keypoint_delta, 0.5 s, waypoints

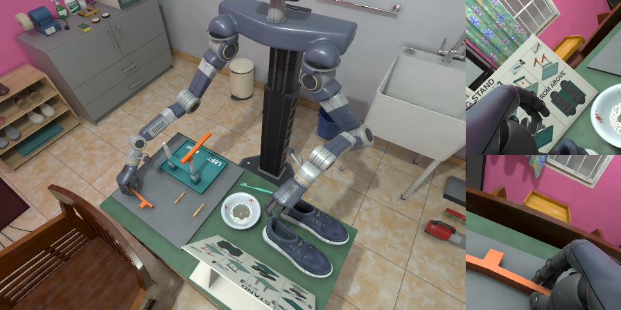R -503 1010 562, 9 95 -29, -66 -16 -74, 5, tips 16 33 124, 24 53 126, 6 53 125, -10 41 62, -21 39 55. L 110 837 390, -21 97 -15, 77 26 58, 48, tips 15 -15 124, 24 -78 125, 6 -78 125, -10 -40 66, -21 -39 60. Base. Camera 1039, -4 80 60, 100 5 0

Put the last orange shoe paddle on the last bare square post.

R497440509525493496528500506t501513496i498491497m500495498r500501496l500501497 L499500500497499497504502502t500499500i500500499r500500500l500500499 B500500500
